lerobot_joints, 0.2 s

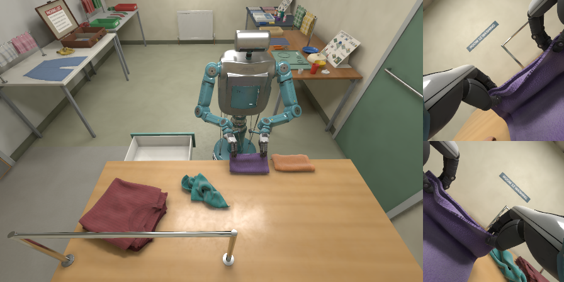R joints 27 17 -35 104 -28 -42 51, 615 -113 905, 70 8 -71, 71 7 70, 2, tips 15 38 124, 21 55 125, 4 56 125. L joints 45 22 -62 99 -33 -57 75, 616 55 904, 70 -8 -71, -71 7 -70, 2, tips 16 -38 123, 21 -55 125, 4 -55 124. Torso joints 279. Base. Camera 1354 -244 1793, -70 0 -72, 0 100 -1
{"right_j1.pos": 27.2, "right_j2.pos": 17.5, "right_j3.pos": -35.2, "right_j4.pos": 104.1, "right_j5.pos": -28.1, "right_j6.pos": -42.4, "right_j7.pos": 51.4, "right_grip.pos": 2, "right_thumb_x.pos": 15.3, "right_thumb_y.pos": 38.1, "right_thumb_z.pos": 123.8, "right_index_x.pos": 21.3, "right_index_y.pos": 55.0, "right_index_z.pos": 124.7, "right_middle_x.pos": 4.0, "right_middle_y.pos": 55.6, "right_middle_z.pos": 125.0, "left_j1.pos": 45.0, "left_j2.pos": 21.7, "left_j3.pos": -61.8, "left_j4.pos": 99.3, "left_j5.pos": -32.5, "left_j6.pos": -57.1, "left_j7.pos": 75.1, "left_grip.pos": 3, "left_thumb_x.pos": 15.7, "left_thumb_y.pos": -37.9, "left_thumb_z.pos": 123.5, "left_index_x.pos": 20.8, "left_index_y.pos": -55.5, "left_index_z.pos": 124.6, "left_middle_x.pos": 4.3, "left_middle_y.pos": -55.1, "left_middle_z.pos": 123.9, "t1.pos": 278.8, "forward.pos": 0.0, "left.pos": 0.0, "turn_left.pos": 0.0}

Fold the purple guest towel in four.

{"right_j1.pos": 22.1, "right_j2.pos": 16.8, "right_j3.pos": -34.0, "right_j4.pos": 105.5, "right_j5.pos": -34.9, "right_j6.pos": -39.0, "right_j7.pos": 54.1, "right_grip.pos": 0, "right_thumb_x.pos": 17.2, "right_thumb_y.pos": 56.4, "right_thumb_z.pos": 116.7, "right_index_x.pos": 20.1, "right_index_y.pos": 44.1, "right_index_z.pos": 120.4, "right_middle_x.pos": 4.0, "right_middle_y.pos": 50.7, "right_middle_z.pos": 122.5, "left_j1.pos": 41.5, "left_j2.pos": 22.4, "left_j3.pos": -62.8, "left_j4.pos": 100.8, "left_j5.pos": -39.5, "left_j6.pos": -57.1, "left_j7.pos": 78.8, "left_grip.pos": 0, "left_thumb_x.pos": 16.8, "left_thumb_y.pos": -53.7, "left_thumb_z.pos": 117.1, "left_index_x.pos": 19.8, "left_index_y.pos": -44.7, "left_index_z.pos": 120.7, "left_middle_x.pos": 4.6, "left_middle_y.pos": -52.0, "left_middle_z.pos": 122.2, "t1.pos": 278.9, "forward.pos": -0.2, "left.pos": -0.3, "turn_left.pos": 0.0}
